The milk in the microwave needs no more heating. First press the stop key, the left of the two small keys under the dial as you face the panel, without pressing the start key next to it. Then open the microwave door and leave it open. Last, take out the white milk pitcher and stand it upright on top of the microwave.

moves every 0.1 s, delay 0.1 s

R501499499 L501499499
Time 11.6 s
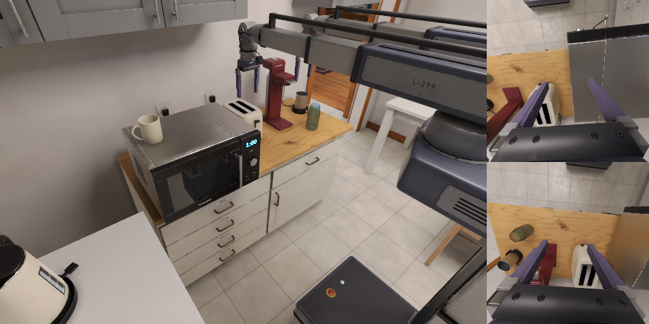C537 R572611565500600500419500441080e587549544 L504611514500600500419500441080e519549494

R502499497 L501499497502500501500
R505499494 L501498494504500502487
R509498488 L500498487507501503500
R512498483 L501497481510501504479
R516498477 L501495476514501506500
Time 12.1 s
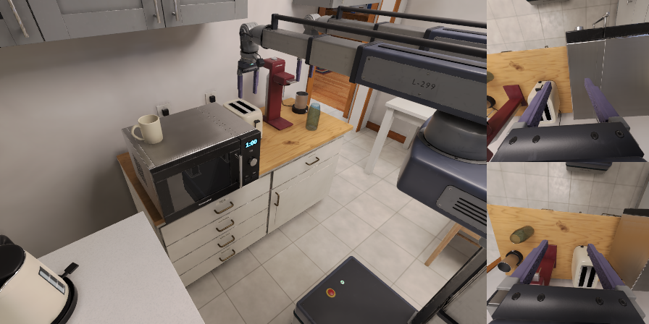C537 R575612561500600500419500441080e590549541 L503611510497600508419502442058e521549485

R520498472 L502492472516501508485
R524498468 L502489470517501510500
R525498466 L503486470517501510485
R525499466 L503484470516500511500
R525499466 L504482469516500511485
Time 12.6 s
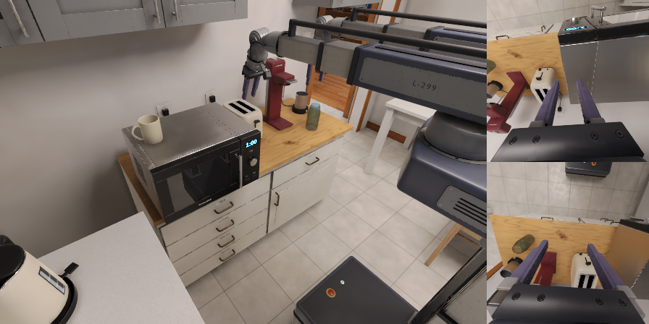C537 R586611546500600500419500441080e601549526 L504606496482592535417505444031e532549456

R524499468 L505480468515499512500
R523499469 L505477467515499512488
R521499472 L506476467514498512500
R519499475 L506476468513498512496
R516499479 L506477471511497511500
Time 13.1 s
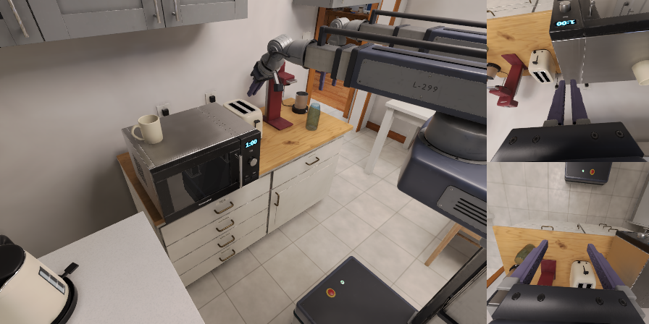C537 R596611533500600500419500441080e610549514 L506597482466577554418503443005e544549433

R512499483 L506480476509498509495
R509499488 L505485482507498507500
R507500491 L503489487505498505500
R504499495 L502493493
R502499498
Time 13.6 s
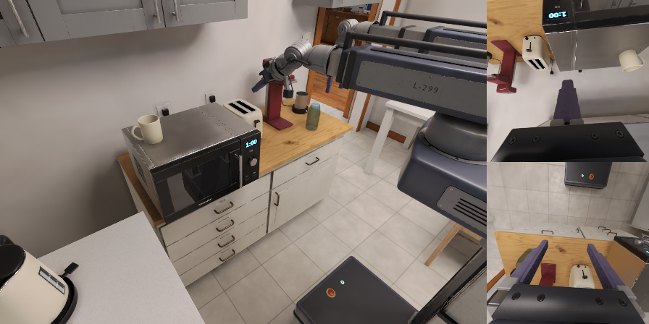C537 R601611526500600500419500441080e615549506 L509589472455565561420500441000e555549417

L500498499
hold
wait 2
R500502499 L500501500
R500505499e500506499 L500504500e500506500
R500509500e500509500 L500508500e500509500
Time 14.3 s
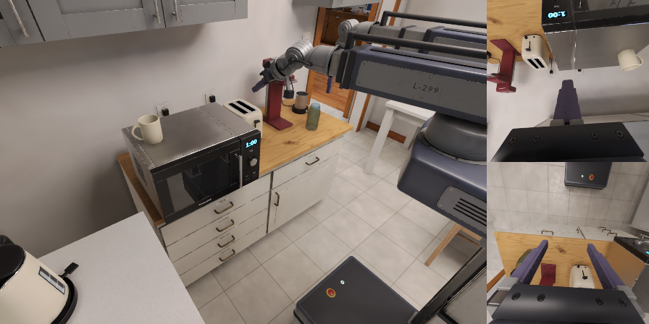C537 R601612525500600500419500441080e616549505 L509589472455564562420500441000e556549416

R500512500e500512500 L501511500e500512500
R501515500e500516500 L501515500e500516500
R501519500e500519500 L500519500e500519500
R500522500e500522500 L500522500e499522500
R500526500e500524500 L500525500e499524501
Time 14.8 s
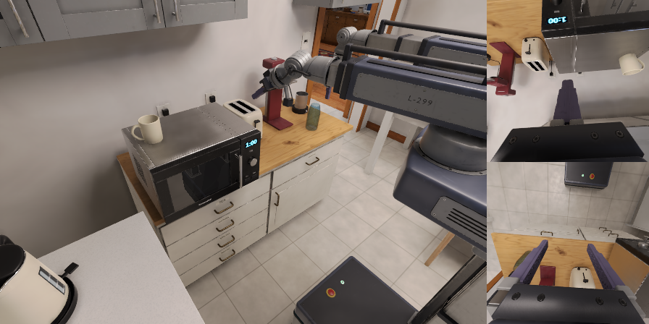C537 R601619525500600500419500441080e616555505 L509597472455564562420500441000e556555416

R500529500e500524500 L501528500e499524501
R500530500e500524500 L500530500e498524502
R500530500e500524500 L500528500e499524501
R500530500e500524500 L500527500e499524500
R501531500e500524500 L501527499e500524500
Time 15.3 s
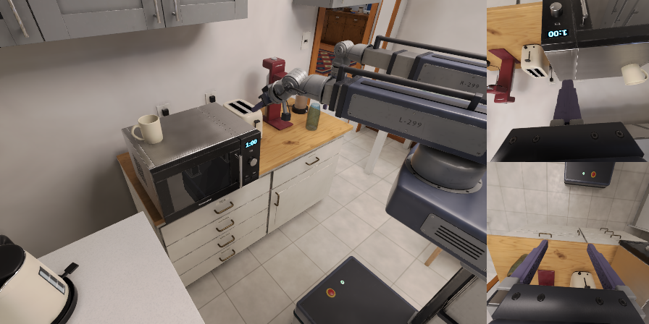C537 R601632525500600500419500441080e616568505 L509610472455566561420500441000e555568417

R501530500e500524500 L501526499e500524500
R500530499e500524499 L501526500e500524500
R500531499e500524499 L500527500e499524501
R500531500e500524500 L500527500e499524501
R500531500e500524500 L500527500e499524501
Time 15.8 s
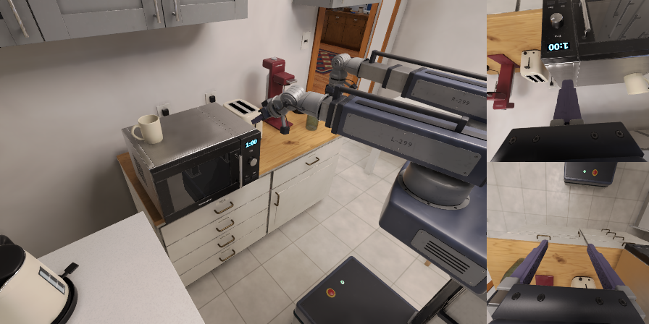C537 R601644525500600500419500441080e616580505 L509623472455566561420500441000e555580417

R500530500e500524500 L500525500e500524500
R500530500e500524500 L500526500e500524500
R501530500e500524500 L500526500e500524500
R501530500e500524500 L501527500e500524500
R500531500e500524500 L501527500e500524500
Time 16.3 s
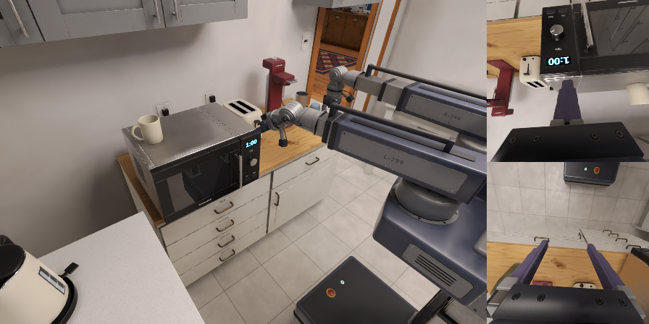C537 R601657525500600500419500441080e616593505 L509635472455566561420500440000e555593417

R500529500e500524500 L501526500e500524500
R500530500e500524500 L500526500e500524500
R500530500e500524500 L500526500e500524500
R500530500e500524500 L500527499e499524500
R500530500e500524500 L500526499e500524500
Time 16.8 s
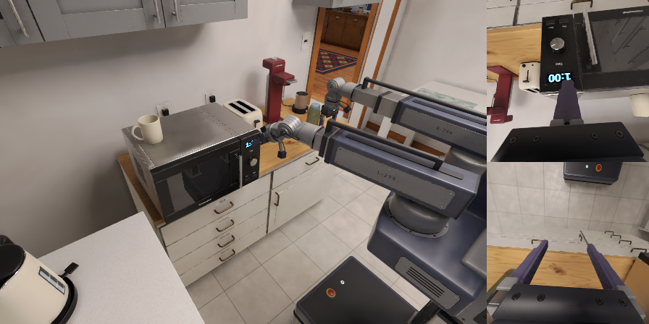C537 R601669525500600500419500441080e616605505 L509648472455566561420500441000e555605417

R500530499e500524499 L500527500e500524500
R500530499e500524499 L500526500e500524500
R501531500e500524500 L500527500e500524501
R501530500e501524500 L501526500e500524500
R501531500e500524500 L501527500e500524500
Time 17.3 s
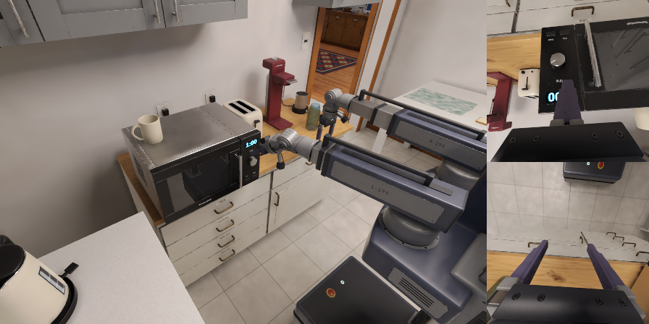C537 R601682525500600500419500441080e616618505 L509660472455566561420500440000e555618417

R500530500e500524500 L500527500e500524500
R500530500e500524500 L500526500e499524500
R500531500e500524500 L500527500e500524500
R500530500e500524500 L500526500e500524500
R500530500e500524500 L500527500e500524500
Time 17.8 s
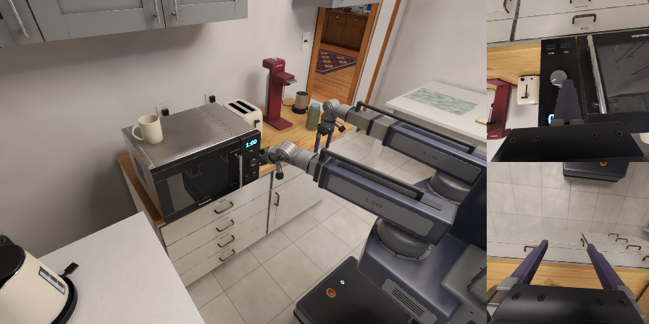C537 R601695525500600500419500441080e616633505 L509674472455566561420500441000e555633417

R500530500e500525500 L500526500e500525499
R500528500e500524500 L501525499e501524499
R500526500e500524500 L501522499e501524498
R500522500e500523500 L500519500e502523498
R500517500e500518500 L500515500501500501500e501518499
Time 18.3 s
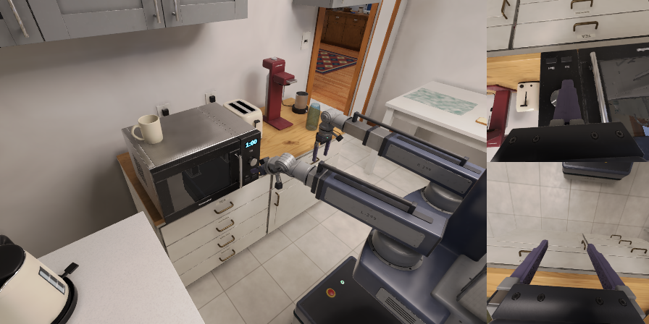C537 R601708525500600500419500441080e616645505 L509685472455565561420500441000e556645416

R500512500e500512500 L500511500e500512500
R500507500e500508499 L500507500e500508500
L500503500
hold
R501499499
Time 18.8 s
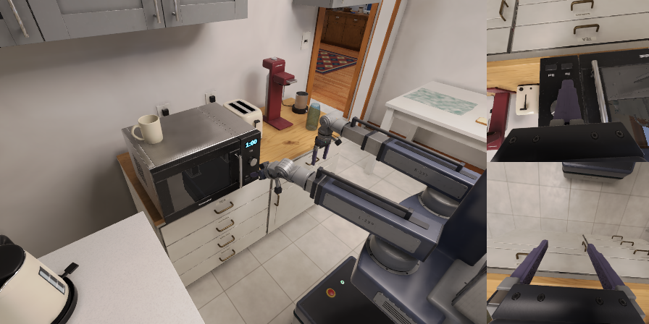C537 R601711525500600500419500441080e616649505 L509689472454564562420500441000e556649416

hold
hold
hold
R500501500 L500500500
R500506500e500507500 L500505500e500507500
R500514500e500515500 L500514500e500515500
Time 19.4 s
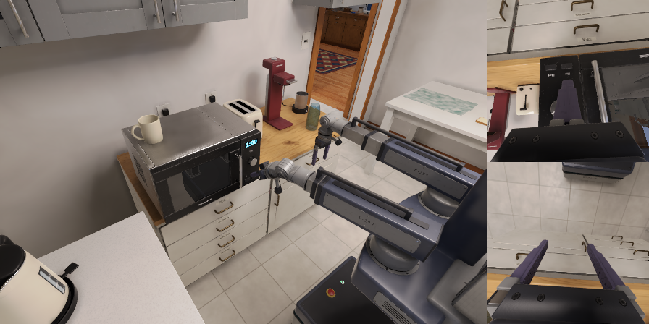C537 R601712525500600500419500441080e616649505 L509690472454564562420500441000e556649416

R500523500e500521500 L500523500e499521501
R500528500e500524500 L500528500e498524502
R500530500e500525500 L500529500e498525502
R500528500e500524500 L500527500e499524501
R500524500e500524500 L501522500e501524498
